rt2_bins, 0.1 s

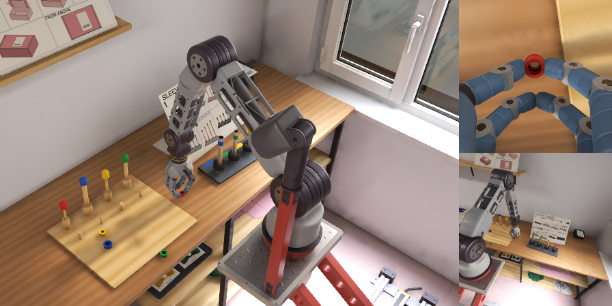R 737 -40 46, 0 0 -100, 21 98 0, 13, tips 18 -15 145, 18 14 145, -18 6 142, -18 -6 142. Base. Camera -217 962 1425, 45 -61 -65, -77 -64 6

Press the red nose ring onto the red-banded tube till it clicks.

0 129 131 130 128 128 124 255 128 128 128 128 128 128 128 128 128 128 128 128 128 128 128
